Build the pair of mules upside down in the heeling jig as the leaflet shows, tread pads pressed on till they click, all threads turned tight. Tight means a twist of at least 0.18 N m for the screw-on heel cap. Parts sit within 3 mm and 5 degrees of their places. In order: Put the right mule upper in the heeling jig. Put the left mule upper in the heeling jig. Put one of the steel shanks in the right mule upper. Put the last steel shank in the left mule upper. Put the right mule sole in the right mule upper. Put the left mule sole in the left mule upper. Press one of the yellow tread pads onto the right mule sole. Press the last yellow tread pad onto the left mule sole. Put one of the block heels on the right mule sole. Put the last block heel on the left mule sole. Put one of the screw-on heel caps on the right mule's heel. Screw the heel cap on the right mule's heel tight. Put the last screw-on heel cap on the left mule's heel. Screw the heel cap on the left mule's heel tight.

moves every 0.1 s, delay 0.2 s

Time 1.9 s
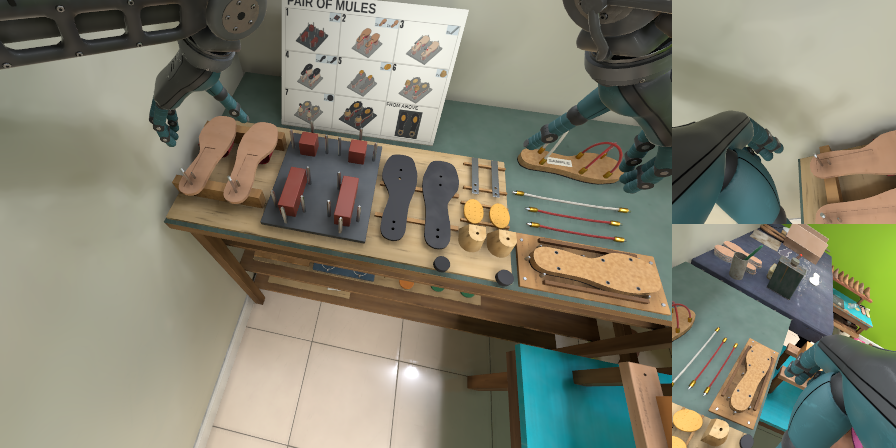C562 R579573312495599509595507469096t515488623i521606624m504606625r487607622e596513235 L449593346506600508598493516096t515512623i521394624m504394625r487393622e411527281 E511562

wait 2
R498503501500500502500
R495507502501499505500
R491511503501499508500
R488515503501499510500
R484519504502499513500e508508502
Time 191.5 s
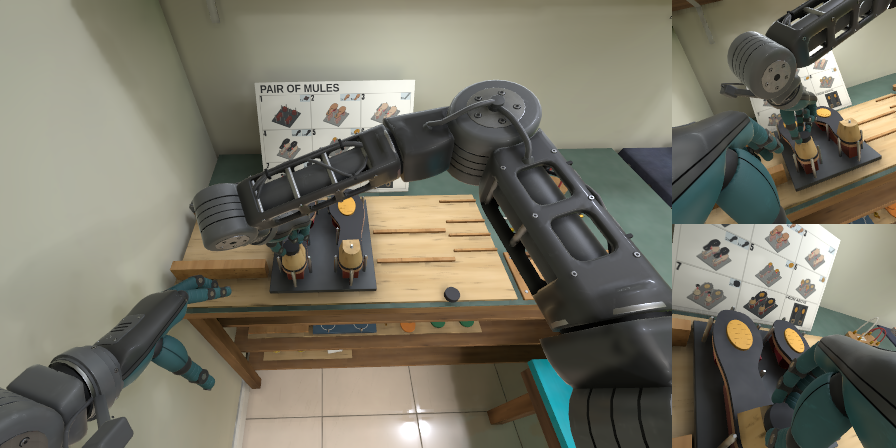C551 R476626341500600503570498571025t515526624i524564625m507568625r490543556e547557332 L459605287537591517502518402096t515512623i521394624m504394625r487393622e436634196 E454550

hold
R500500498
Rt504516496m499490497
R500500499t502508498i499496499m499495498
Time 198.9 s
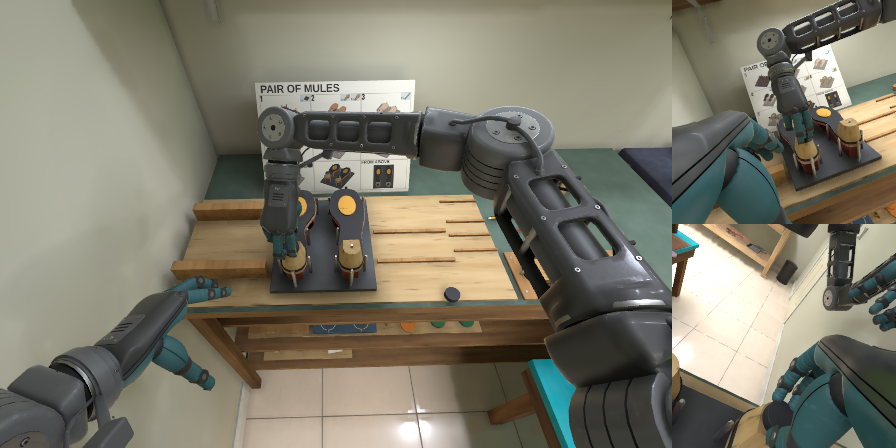C551 R477626341499600497488497401023t515527624i524566625m504566625r490543556e558567335 L459605287537591517502518402096t515512623i521394624m504394625r487393622e436634196 E454550

hold
R500500499
hold
R501500499500502500500
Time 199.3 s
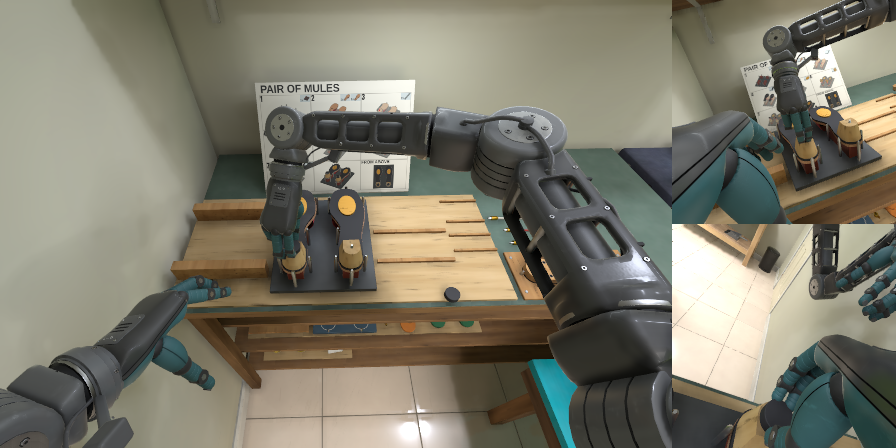C551 R477626341498600497476497403024t516527624i525566625m507565625r490543556e562567335 L459605287537591517502518402096t515512623i521394624m504394625r487393622e436634196 E454550

R501500499500507500500t508542479
R501500499500512499500
R501500499500510499500
hold
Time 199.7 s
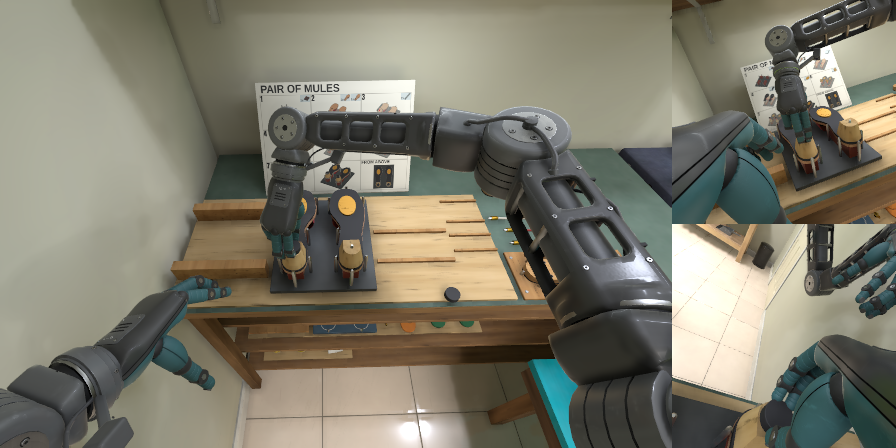C551 R478626341498600498470497405024t514527624i525566625m508566625r490543556e563567335 L459605287537591517502518402096t515512623i521394624m504394625r487393622e436634196 E454550

hold
R500500499499507501500
R500500499499513501500t513542479e515497499
R501500499499511500500
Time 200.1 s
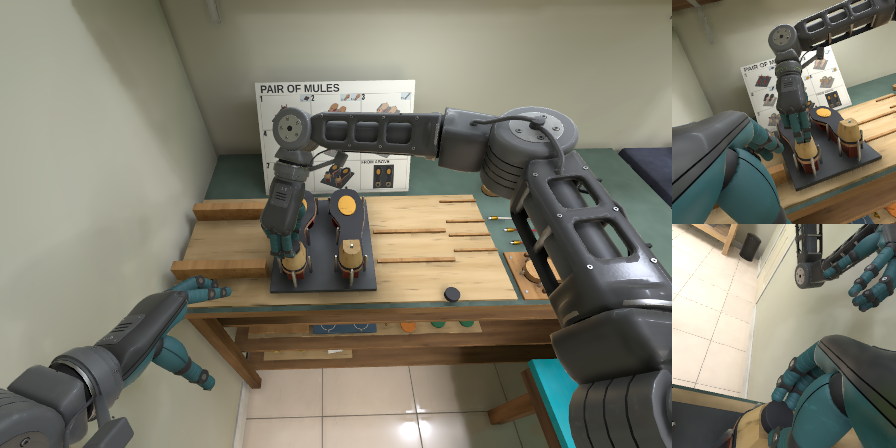C551 R477626341498600498464497407024t512527623i525565625m508566625r490543556e565567335 L459605287537591517502518402096t515512623i521394624m504394625r487393622e436634196 E454550

hold
R500499499500501500500t517541479i496481493m497478490
hold
Rt514533487i497485495m498483493
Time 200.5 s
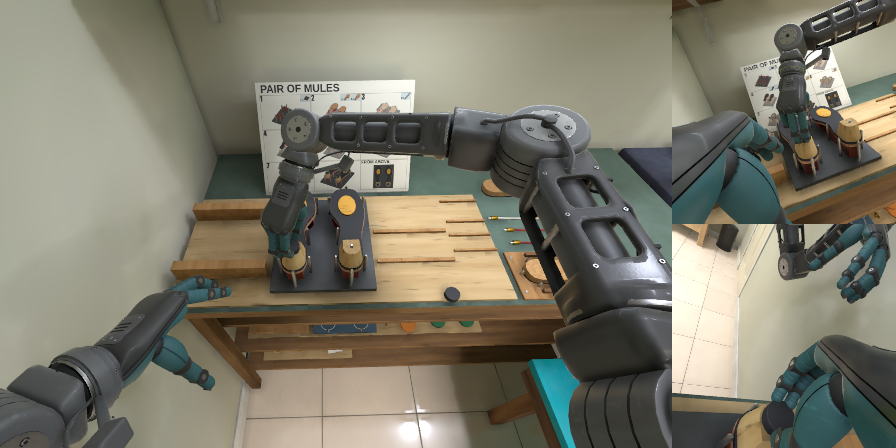C551 R478626341497600497453496412023t510527623i525565624m508567625r490543556e569567335 L459605287537591517502518402096t515512623i521394624m504394625r487393622e436634196 E454550

R500500499t505512497i499495498m501494498
Rt499499500i500501500m501501500
Rt499497500i500503500m501504500
R500500500500498500500t500496499i500505500m501505500
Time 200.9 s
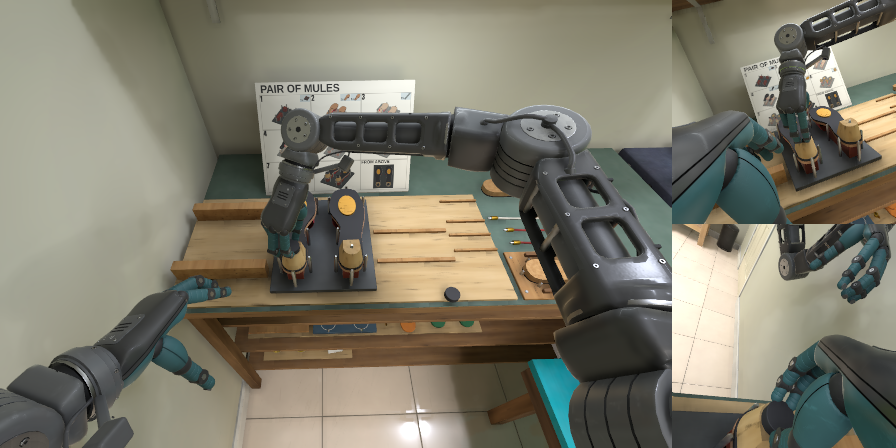C551 R478626341497600497453496412025t510526624i525565624m507567625r490543556e569567335 L459605287537591517502518402096t515512623i521394624m504394625r487393622e436634196 E454550

R500500500501483499500t504491500i500511501m501510500r500498504
R500499501501466499500t505492501i499507501m500507500r500499505
R499499501500457499500t504496501m499503500r500500507e453499498
R499500501500455499500t502500501r500499506
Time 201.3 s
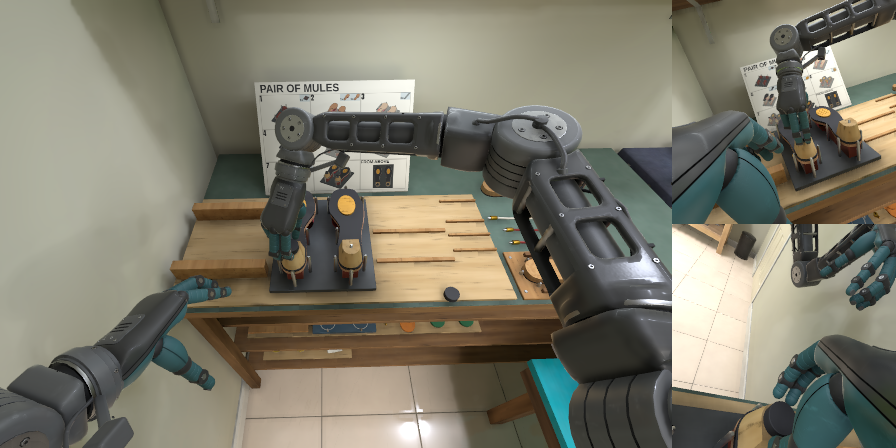C551 R478626341498600497468497405040t511519623i525573625m508575625r490541558e566567335 L459605287537591517502518402096t515512623i521394624m504394625r487393622e436634196 E454550

R499500501501455499500t501502500m499499500r500499505
R499501500500458499500e463500492
R499501500500473499500
R500500500500489499500
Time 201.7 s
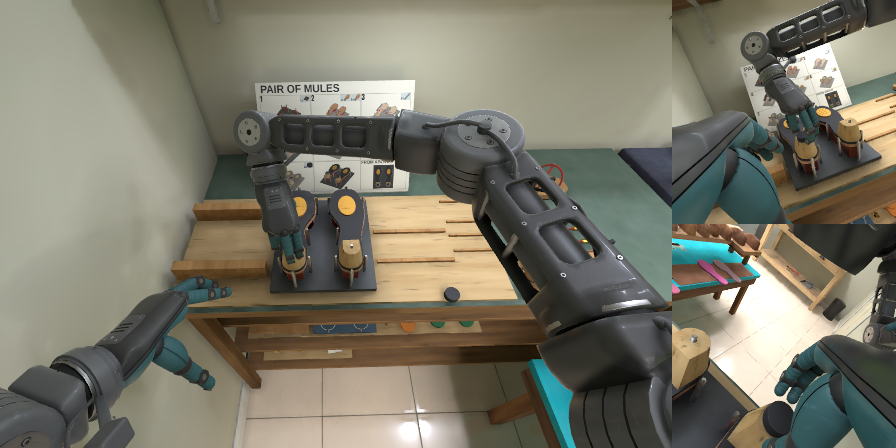C551 R477626341500600497531497405043t514518624i524575626m507576625r490540565e548567333 L459606287537591517502517402096t515512623i521394624m504394625r487393622e436634196 E454550

hold
R500500500
Rt501505500i500494500m500494500
Rt501511500i500487500m500488500
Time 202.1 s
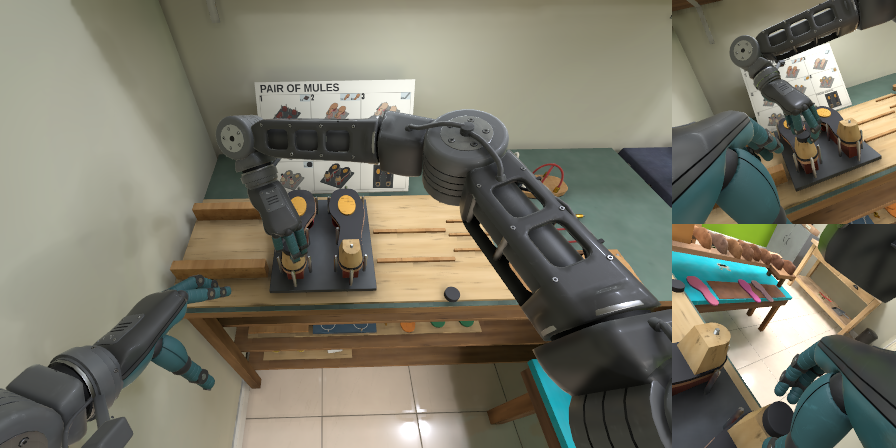C551 R478626341502600497547497412042t514518624i524575626m507576625r490540566e543567332 L459605287537591517502518402096t515512623i521394624m504394625r487393622e436634196 E454550

Rt500511500i500487500m500488500
Rt500510500i499494500m500493500
Rt500506498i499495498m500496498
Rt502524492i497487495m499488494r500500498
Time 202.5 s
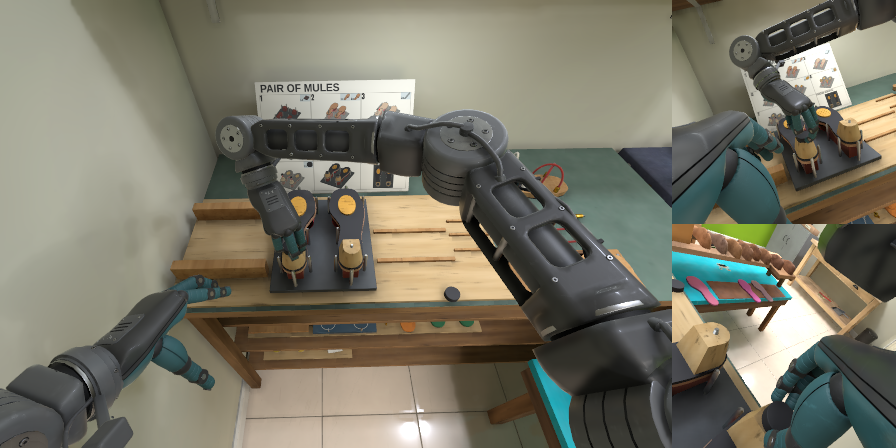C551 R477626341502600497547497412027t515525624i525566626m507568626r490540566e542567332 L459605287537591517502518402096t515512623i521394624m504394625r487393622e436634196 E454550

Rt504539483i497479492m499480490r500500497
Rt505543479i497478491m499479489
Rt505543479i496477491m499478490r500500497
R500500500r500500497
Rm499477489
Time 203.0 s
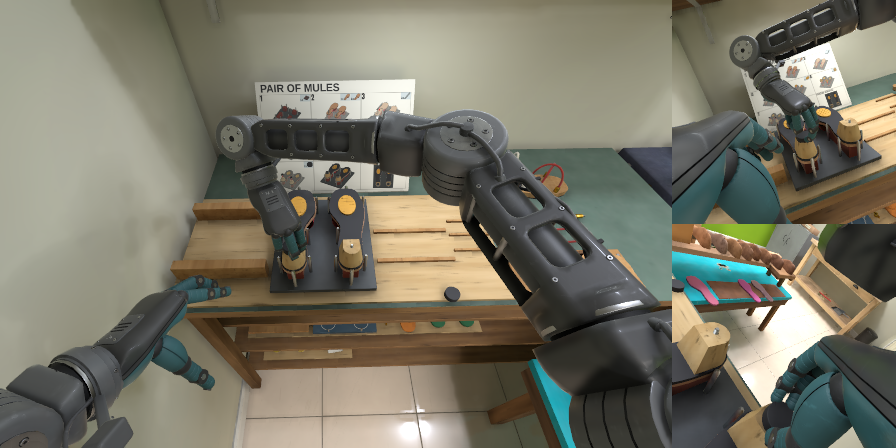C551 R477626341502600497547497412023t515527624i525564625m507566625r490540563e542567332 L459605287537591517502518402096t515512623i521394624m504394625r487393622e436634196 E454550

Ri498476490r500500497
R499500500500502501500
R500500501500513501500
R501500500500522500500i494479492r500501498
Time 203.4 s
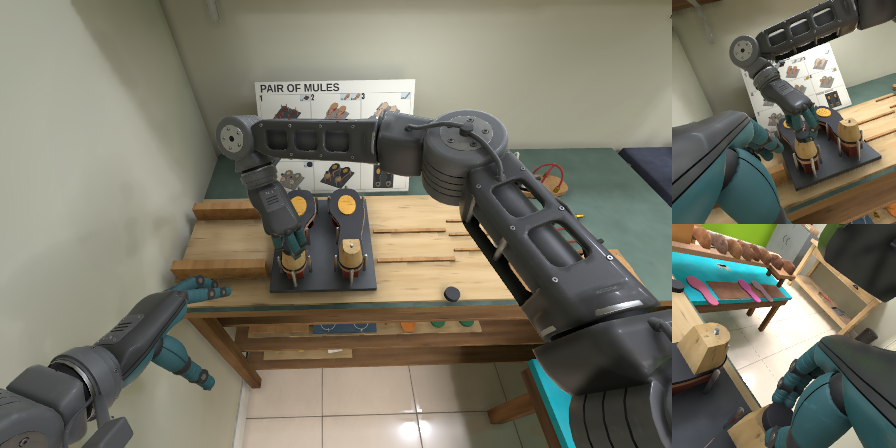C551 R477626341502600497546497412024t516526624i525563625m511567625r490540559e542567332 L459605287537591517502518402096t515512623i521394624m504394625r487393622e436634196 E454550

R501500500500517500500
Rt509543479i493481493m493476489
R499500500500501500500t512543479r500501499
Rt513542480
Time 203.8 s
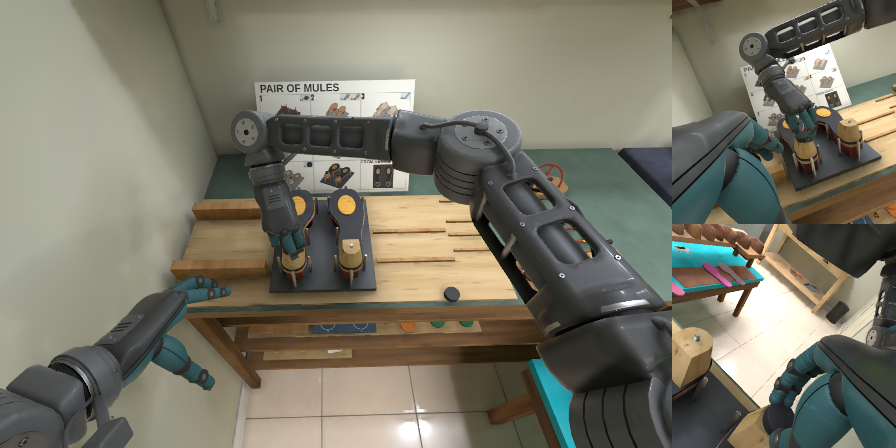C551 R478626341501600497526497403023t510526624i526562625m512567625r490541557e547567333 L459605287537591517502518402096t515512623i521394624m504394625r487393622e436634196 E454550

hold
R498501499500506500500t514542480i497480492r499501499e502498501
R498501499499512500500
R498501499499511501500t515542479
